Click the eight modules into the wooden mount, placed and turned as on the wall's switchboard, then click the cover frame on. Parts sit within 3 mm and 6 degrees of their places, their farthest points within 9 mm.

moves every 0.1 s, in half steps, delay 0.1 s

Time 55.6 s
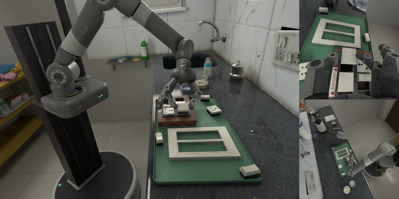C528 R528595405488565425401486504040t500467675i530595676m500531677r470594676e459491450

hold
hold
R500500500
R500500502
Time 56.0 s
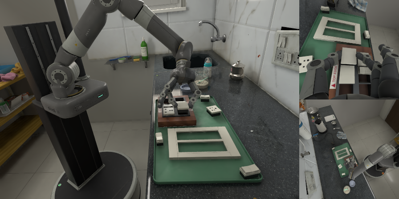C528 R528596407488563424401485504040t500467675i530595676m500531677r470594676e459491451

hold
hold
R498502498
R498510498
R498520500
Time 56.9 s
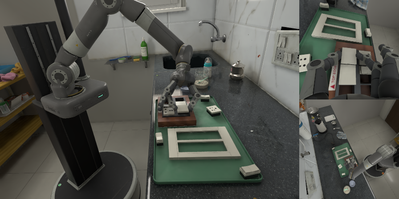C528 R528600407488564424401485504040t500467675i530595676m500530677r470594676e461493451

hold
R500500500498500500500t500509498m500487497
R500500500496500499500t500499500m500499500
Rt500498500m500501500
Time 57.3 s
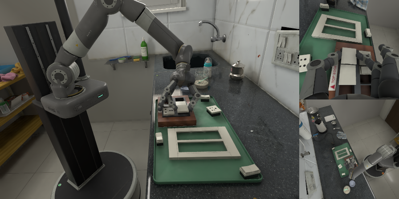C528 R528599407488563423401486504042t500467676i530595676m500531678r470594676e461493451

Rt500497500m500502500
Rt500497500m500503500
R498498500t500495500i500508496m500505500r500509496
R500482500502500500500i500517491r500519490
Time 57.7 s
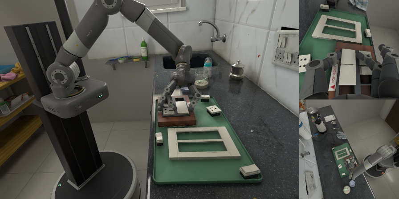C528 R528599407488562423401486504049t500463676i530596676m500535678r470596676e461493451

R500466500502498498500t500504500i500528481m500495500r500529481
R498470500502494498500t500505500i500522484m500495500
R496484501501486496500
R493494503501480496500t500504500m500495500
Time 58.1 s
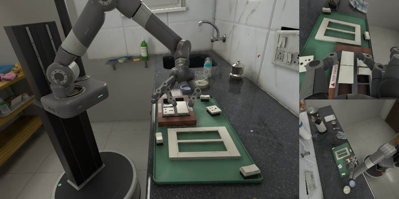C528 R528594407493564423401487498043t500465676i530623658m500532678r470623658e456488450

R491498502501476494500t500504500
R492500500499474494500t500504500m500495500
R492500500501476494500t500504500m500495500
R494500501501476494500t500504500m500495500
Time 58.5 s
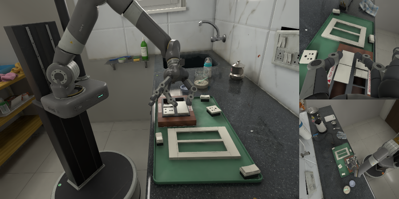C528 R527594408510564424402491480034t500470676i530624657m500527678r470625657e448482449

R494502501501474494500t500504500m500495500
R492502500503474495500t500504500m500495500
R492500500503476495500t500504500m500495500
R492500500503476495500t500504500m500495500
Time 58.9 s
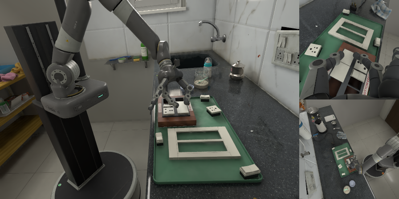C528 R526594408528564428408496461023t500474675i530624657m500521678r470625657e440477447

R494502501503476495500t500504500m500495500
R494502499503480495500t500504500m500495500
R494502499501484496500t500504500m500495500
Rt500504500
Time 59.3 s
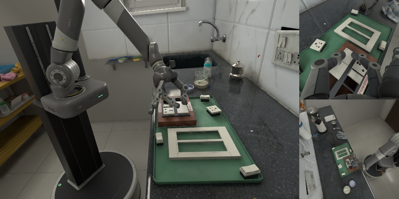C528 R525595408541564435415500447013t500478675i530624657m500515678r470625657e434474445

R500500502500498500500t500504500
Rt500504500
Rt500504500
Rt500501500m500498499
R500506498t500505498i500497503m500489496r500496503
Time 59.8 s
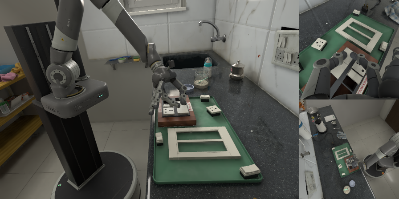C528 R525595408542564435416500446006t500483675i530624657m500513678r470625657e434474445

R500512498t500501500i500500501m500497499r500500501
R500514500t500507497i500496504m500490496r500496504
R500514500502500500500t500500501i500501499m500506502r500502498
R498514500
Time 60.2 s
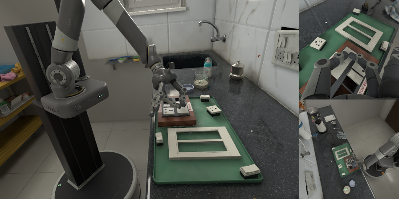C528 R525597408542564435416500446000t500486674i530622659m500506676r470623659e436475446

R500514498i500503497
R500520498r500505496
R498526498i500504497r500505496
R499530496i500503497m500499500
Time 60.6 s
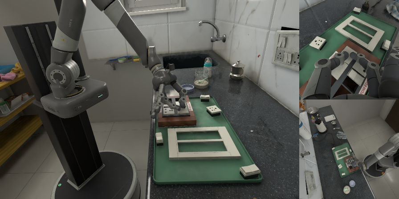C528 R525598408543564436416501446002t500488674i530622660m500513678r470621660e437475446

R497536495t500502500i500500499m500492497r500500499
Rt500507498i500493505m500484493r500495504
Rt500512495i500492506m500477489r500493506
Rt500510496i500492506r500492506
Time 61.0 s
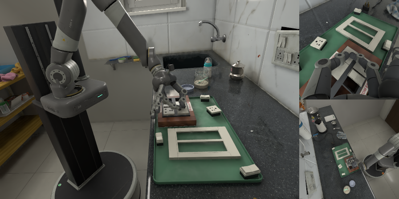C528 R526599408544562435416502445000t500490673i530620660m500508676r470621660e438476446

R493534495t500508497i500492506m500484492r500492506
R493528495t500507498i500493505m500485493r500494504
R491502496t500498501i500499501m500495497r500500501
R493476495t500482503i500508494m500515501r500505496
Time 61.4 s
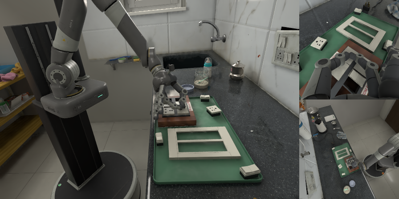C528 R526598408543563436416502446000t500489673i530611667m500507676r470614666e436475446

R507468473499504504500t500475503i500511492m500529503r500511491
R524474450500508502500t500473502i500510492m500529503
R537486426499512504500i500507495
R542488415500514502500
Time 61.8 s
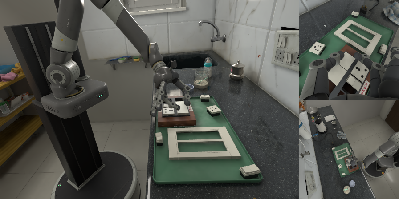C528 R529593400539564434414500449044t500466676i530622659m500533678r470623658e437476443

R543488409500514502500t500496500
R545490407498512502500
R545494407498514502500
R543498409498514500500
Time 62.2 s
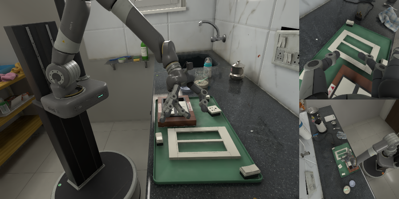C528 R539591380530565430409497459055t500460676i530625657m500538678r470624657e447481436

R543502409500514500500
R545506409500512500500
R545510409498512500500
R543512409498514502500
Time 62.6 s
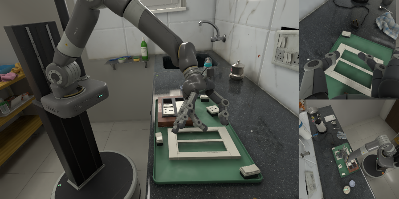C528 R549592359521565427405496469055t500460676i530625657m500538678r470624657e458491428

R545516409498514502500
R544518413498512500500
R535516429500510500500
R525512448500506500500
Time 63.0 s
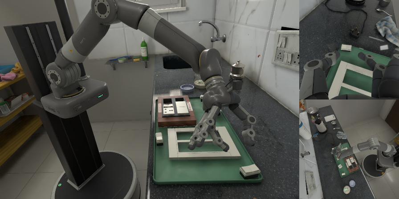C528 R559596340512565425402494480055t500460676i530625657m500538678r470624657e468506418

R514506472
R505504495498500498500
R500500502
hold
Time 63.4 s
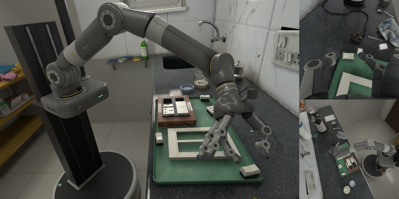C528 R561597335510565424402495482055t500460676i530625657m500538678r470624657e470509416

R500502498
R500518492
R501534486
R501538486
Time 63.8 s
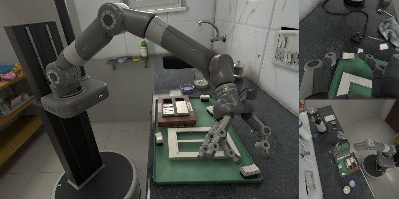C528 R561600334510564424402495482055t500460676i530625657m500538678r470624657e471512415

R502528490
R501518496
R500512498t500504500m500495500
R500508500t500505500
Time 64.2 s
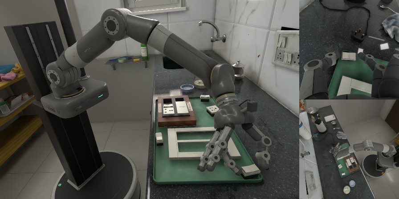C528 R562605332510564424402495482055t500460676i530625657m500538678r470624657e473514415

R500504502t500505500m500495500
Rt500505500m500495500
Rt500505500m500495500
Rt500505500m500495500
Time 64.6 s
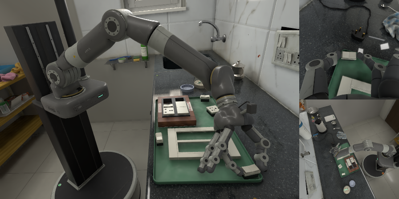C528 R562606332511564424402495482044t500465676i530625657m500532678r470624657e473515415

Rt500506498i500499501m500490497r500498502
Rt500512497i500495504m500480494r500493506
R500498500t500517495i500492507m500472490
R500488500i500493506r500492506
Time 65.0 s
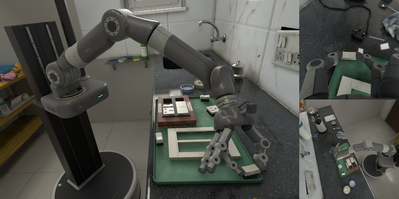C528 R562606332511564424402495482040t500467676i530621661m500530678r470619662e473515415

R500472500t500518494i500492506m500473490r500492506
R498444500i500492506r500492506
R498426500i500492505r500492505
R498448500i500492505r500492505
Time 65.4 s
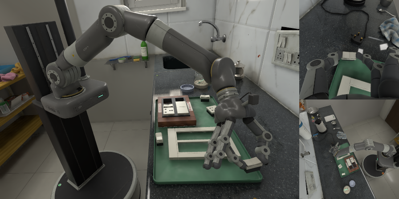C528 R562595332511564424402495482039t500467675i530611668m500530678r470610668e470509415

Ri500493505m500472490r500492505
R502502500i500492505r500492505
Ri500495503r500493504
Ri500501499r500496502
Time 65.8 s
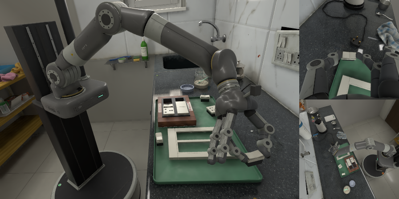C528 R562593332511564424402495482039t500467675i530602674m500530678r470600674e469509415

Ri500501499
R499500504498494500500i500499500r500498500
R496496511498484500500
R490490518500474500500i500496502r500497501
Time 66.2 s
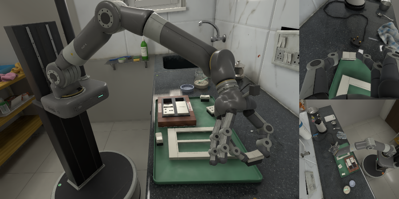C528 R562593333515564424403495476039t500467675i530601673m500530678r470597675e467506416

R487490526502468500500
R486492528500464500500i500496502r500498501
R486492528500464500500
R486492528500464502500
